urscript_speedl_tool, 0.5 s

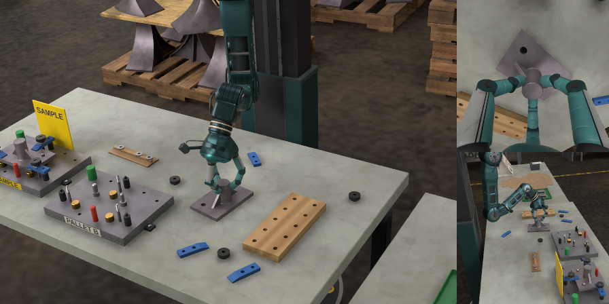R -95 1019 1505, 0 100 0, 53 0 85, 32, tips 0 -24 151, 20 11 151, -22 13 152. Base. Camera 1080, -4 52 85, 100 8 0

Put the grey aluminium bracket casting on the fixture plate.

speedl(in_tool([0.014, -0.010, -0.051, -0.01, 0.00, 0.07]), a=5)
rq_move(229)
set_thumb([0.000, 0.010, -0.003])
set_index([-0.011, -0.006, -0.005])
set_middle([0.009, -0.008, -0.007])
set_base([0.000, 0.000, 0.000])
